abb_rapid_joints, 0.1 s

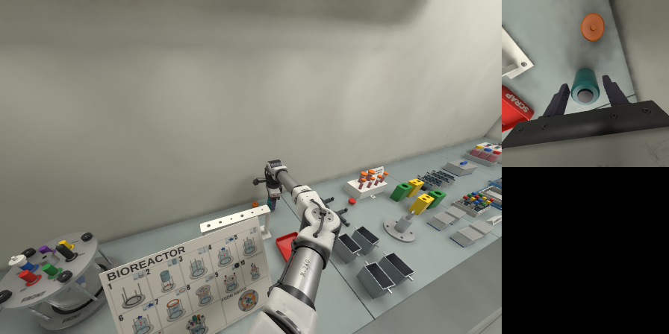R joints 60 83 -94 57 -94 83 -79, 803 -345 52, -1 0 -100, 97 -23 0, 62. Torso joints 689. Base. Camera 253 -30 699, 78 -28 -56, -34 -94 0
MoveAbsJ [59.9,83.1,-94.3,56.6,-93.6,82.9,-79.5], vmax, fine, tool0;
g_MoveTo 62.2;
Set_torso [688.6];
Set_base [0.0,0.0,0.0];

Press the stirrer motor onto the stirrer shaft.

g_MoveTo 22.2;
Set_base [-0.2,0.1,0.0];
